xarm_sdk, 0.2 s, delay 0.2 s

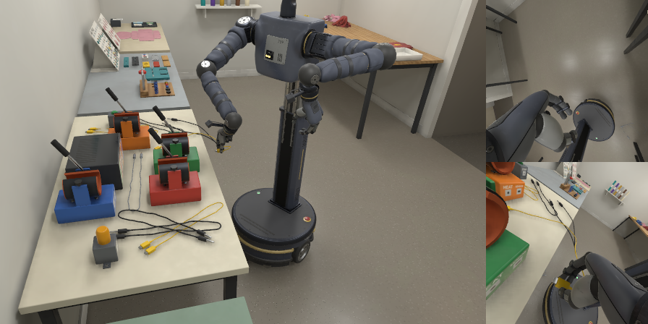R 431 -44 863, 8 -6 -99, -57 -82 0, 12, tips 15 34 124, 24 61 125, 6 62 124, -10 43 56, -22 42 51. L 441 371 1131, -23 -63 -74, 14 -77 62, 30, tips 15 -24 124, 23 -69 125, 6 -69 125, -10 -40 66, -21 -39 60. Base. Camera 1502 1018 1711, -65 -56 -52, -67 74 4
right.set_servo_cartesian([431.4, -44.3, 862.6, 179.9, -5.9, -34.9])
right.set_gripper_position(107)
right.move_thumb(15.0, 34.1, 124.1)
right.move_index(24.0, 60.6, 125.3)
right.move_middle(5.9, 61.8, 124.0)
right.move_ring(-10.2, 42.6, 56.0)
right.move_little(-22.0, 42.2, 50.7)
left.set_servo_cartesian([441.1, 370.8, 1131.4, 140.2, 15.5, -2.4])
left.set_gripper_position(263)
left.move_thumb(14.7, -24.2, 124.3)
left.move_index(23.4, -68.8, 124.9)
left.move_middle(6.0, -69.0, 125.3)
left.move_ring(-9.9, -40.2, 66.4)
left.move_little(-21.5, -39.2, 59.9)
base.move(0.0, 0.0, 0.0)

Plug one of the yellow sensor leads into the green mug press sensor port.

right.set_servo_cartesian([435.9, -47.4, 863.4, 180.1, -6.1, -34.9])
right.set_gripper_position(0)
right.move_thumb(20.0, 63.2, 111.5)
right.move_index(21.3, 44.3, 118.9)
right.move_middle(5.3, 49.4, 118.4)
right.move_ring(-10.6, 42.1, 55.8)
right.move_little(-21.7, 42.2, 50.6)
left.set_servo_cartesian([441.1, 370.8, 1131.5, 140.2, 15.5, -2.4])
left.set_gripper_position(262)
left.move_thumb(14.6, -24.5, 124.5)
left.move_index(23.4, -69.0, 125.0)
left.move_middle(6.0, -69.2, 125.4)
left.move_ring(-10.0, -40.2, 66.5)
left.move_little(-21.2, -39.3, 60.0)
base.move(0.2, 0.0, 0.0)
